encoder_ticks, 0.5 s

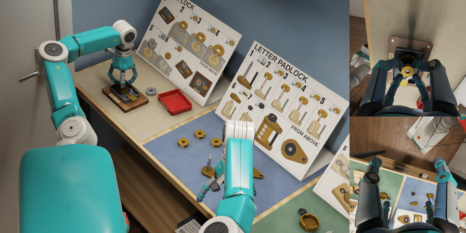R joints 125 35 -78 80 123 -98 -16, 418 -21 1090, 0 0 -100, 0 100 0, 126, tips 0 -73 123, 72 0 123, 0 72 123, -72 0 123. L joints 112 124 -116 81 -79 88 57, 254 727 914, -1 1 -100, 14 99 1, 31, tips 0 21 121, 21 0 121, 0 -24 122, -24 0 123. Torso joints 332. Base. Camera -7 -976 2215, 20 74 -65, 98 -21 7
3468,2449,1161,2960,3443,935,1866,126,0,-73,123,72,0,123,0,72,123,-72,0,123,3319,3457,732,2967,1154,3046,2699,31,0,21,121,21,0,121,0,-24,122,-24,0,123,332,0,0,2048

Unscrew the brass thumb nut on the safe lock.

3469,2449,1161,2959,3443,934,1866,126,0,-73,123,72,0,123,0,72,123,-72,0,123,3360,3461,708,2966,1140,3057,1921,37,0,24,122,25,0,122,0,-26,123,-25,0,122,331,0,0,2048
